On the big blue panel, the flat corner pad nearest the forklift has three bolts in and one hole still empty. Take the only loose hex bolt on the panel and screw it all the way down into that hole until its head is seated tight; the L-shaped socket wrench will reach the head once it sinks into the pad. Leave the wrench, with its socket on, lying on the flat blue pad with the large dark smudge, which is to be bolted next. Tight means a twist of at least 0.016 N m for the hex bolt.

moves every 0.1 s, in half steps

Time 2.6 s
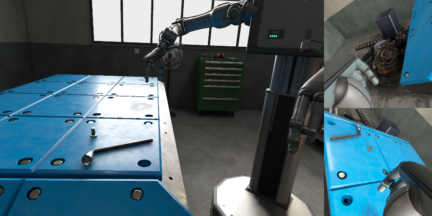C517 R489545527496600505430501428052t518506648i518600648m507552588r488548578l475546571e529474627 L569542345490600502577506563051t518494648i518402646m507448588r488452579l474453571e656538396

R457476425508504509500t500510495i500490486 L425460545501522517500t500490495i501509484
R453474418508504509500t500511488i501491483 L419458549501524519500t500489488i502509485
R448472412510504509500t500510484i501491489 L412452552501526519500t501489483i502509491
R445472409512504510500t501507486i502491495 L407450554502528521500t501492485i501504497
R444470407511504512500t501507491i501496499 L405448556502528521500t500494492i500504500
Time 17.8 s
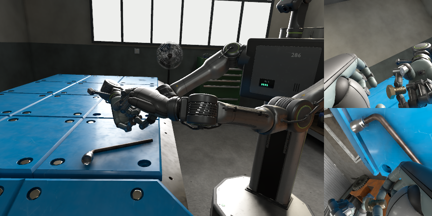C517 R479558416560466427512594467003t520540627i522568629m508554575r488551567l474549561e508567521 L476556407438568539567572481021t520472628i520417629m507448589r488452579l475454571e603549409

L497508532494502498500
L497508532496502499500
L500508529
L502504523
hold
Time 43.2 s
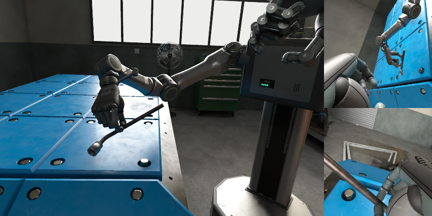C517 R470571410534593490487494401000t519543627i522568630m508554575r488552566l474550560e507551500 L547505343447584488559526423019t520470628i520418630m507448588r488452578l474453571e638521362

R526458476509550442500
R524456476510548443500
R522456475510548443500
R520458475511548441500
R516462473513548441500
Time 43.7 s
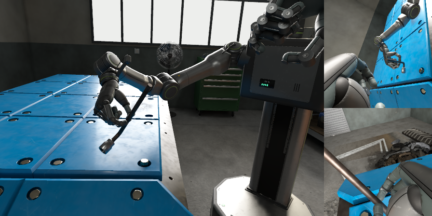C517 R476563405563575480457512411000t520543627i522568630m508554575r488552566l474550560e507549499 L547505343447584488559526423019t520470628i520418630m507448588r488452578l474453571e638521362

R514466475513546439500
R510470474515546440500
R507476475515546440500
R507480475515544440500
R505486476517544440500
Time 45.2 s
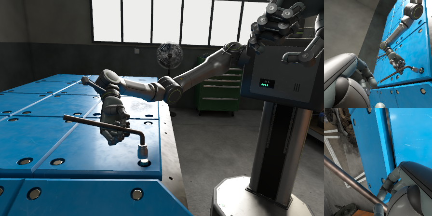C517 R476561387565497424475594476000t520543627i522568629m508554575r488552566l474550560e510553495 L547505343447584488559526423019t520470628i520418630m507448588r488452578l474453571e638521362

hold
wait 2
R504494501
hold
R505492504
hold
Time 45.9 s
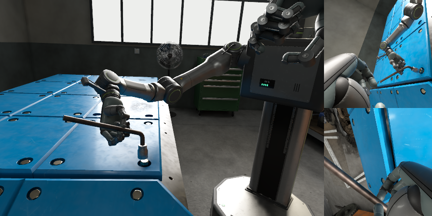C517 R476561387565497424476594476000t520543627i522568629m508554575r488552566l474550560e510552495 L547505343447584488559526423019t520470628i520418630m507448588r488452578l474453571e638521362

R503494503
hold
hold
Rt504519491
R504500501504502499500
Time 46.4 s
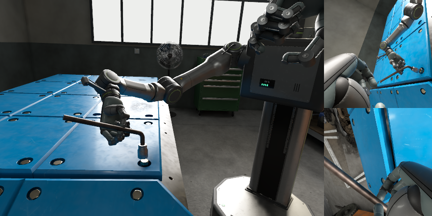C517 R476561387565497424476594476000t520543627i522568629m508554575r488552566l474550560e510552495 L547505343447584488559526423019t520470628i520418630m507448588r488452578l474453571e638521362

R502504501509502496500
R502508501514502496500
R501508498514502496500
R502506499513502498500
R502504499511502499500
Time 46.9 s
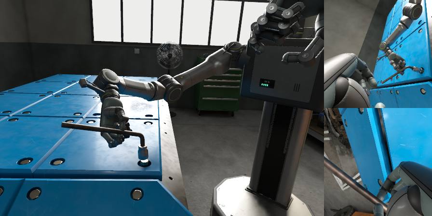C517 R476563387564501423478596483000t520544627i522568629m508554575r488552566l474550560e510550493 L547505343447584488559526423019t520470628i520418630m507448588r488452578l474453571e638521362

hold
R504498501
hold
hold
hold
R503496503
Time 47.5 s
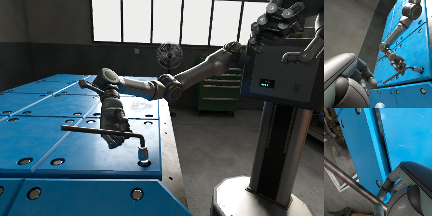C517 R476564387563504423478597487000t520544627i522568629m508554575r488552566l474550560e510549492 L547505343447584488559526423019t520470628i520418630m507448588r488452578l474453571e638521362

R503498503
R503502503
R503504503
R504506501
R504504501
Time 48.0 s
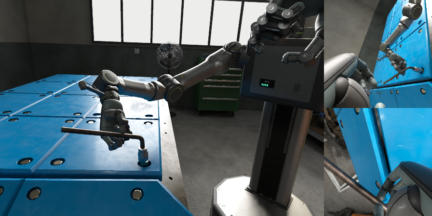C517 R476566387563504423478597487000t520544627i522568629m508554575r488552566l474550560e511550492 L547505343447584488559526423019t520470628i520418630m507448588r488452578l474453571e638521362

R503504503
R505502504
R507500506
R511498505499500502500
R512496508496500505500
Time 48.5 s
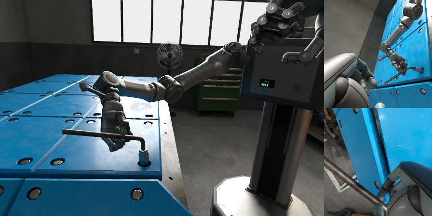C517 R476567387563504423478597487000t520544627i522568629m508554575r488552566l474550560e511551492 L547505343447584488559526423019t520470628i520418630m507448588r488452578l474453571e638521362

R512496508496500507500t504518491i505479483
R510496507496500507500
R509496505496500507500
R507500504496500505500
R505502504
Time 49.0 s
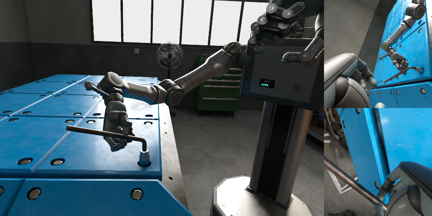C517 R478567388563505422473595484000t520543627i522568629m508554575r488552566l474550560e512556495 L547505343447584488559526423019t520470628i520418630m507448588r488452578l474453571e638521362

R503502503
R504502501
R504500501
hold
hold
hold
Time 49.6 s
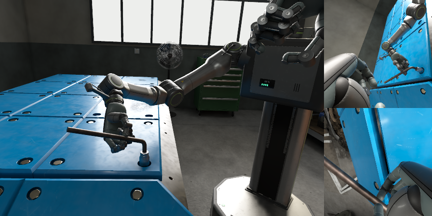C517 R478568388563504422473595484000t520543627i522568629m508554575r488552566l474550560e512557495 L547505343447584488559526423019t520470628i520418630m507448588r488452578l474453571e638521362

Rt498490505i498511504
Rt498485507i499510502
Rt498484508i498513506
R503498503t499493502i497514504
Rt500504498i497514504
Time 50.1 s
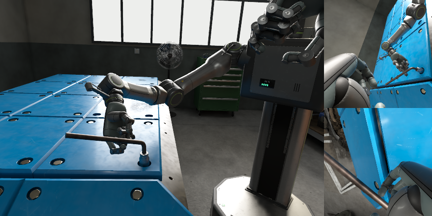C517 R478568388563505423473595484022t518529634i519585635m508554575r488552566l474550560e512556495 L547505343447584488558526423019t520470628i520418630m507448588r488452578l474453571e638521362

Rt496498505i500515503
Rt494493507i505516503
Rt493491506i505516502
Rt494493503i506516500
Rt496494502i505516499
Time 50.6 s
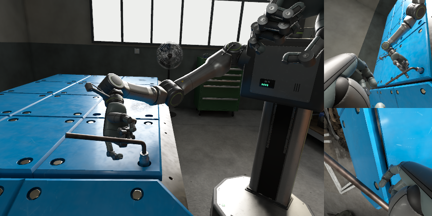C517 R478568388563505423473595484043t510521640i525611638m508554575r488552566l474550560e512556495 L547505343447584488559526423019t520470628i520418630m507448588r488452578l474453571e638521362

Rt497495502i504516498
Rt498495502i502516497
Rt501495503i502516496
Rt501494504i502516495
Rt498493503i502515494
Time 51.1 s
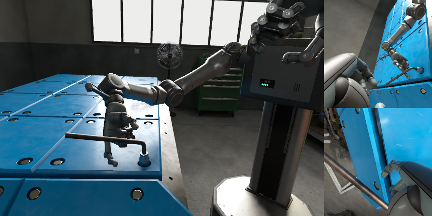C517 R478568388563505423473595484065t509513646i529637633m508554575r488552566l474550560e512556495 L547505343447584488559526423019t520470628i520418630m507448588r488452578l474453571e638521362

R502498501t496493502i501514494
Ri501510496
Ri500508497
Ri500506498
Ri501506497
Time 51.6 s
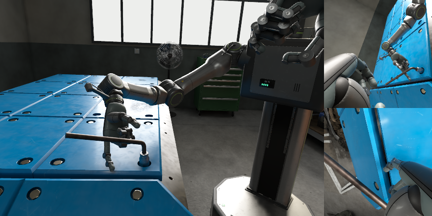C517 R478568388563505423473595484078t505507647i530652627m508554575r488552566l474550560e512556495 L547505343447584488559526423019t520470628i520418630m507448588r488452578l474453571e638521362

Ri501506497
Ri501505497
R496498513i500506497
R487496530i499507496
R476484547502502501500i498508495
